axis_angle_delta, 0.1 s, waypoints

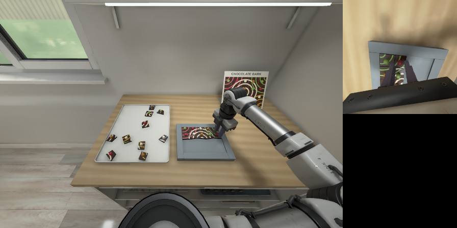R 598 -313 61, 0 0 -100, -98 -19 0, 25. Base. Head -8 42. Camera 253 -12 535, 74 -10 -67, -14 -99 0

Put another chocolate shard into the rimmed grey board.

position: 1.0 7.6 2.8; rotation: 0.00 0.02 -1.00 22.3
base: 0.0 0.0 0.0
head: 0.5 -0.1
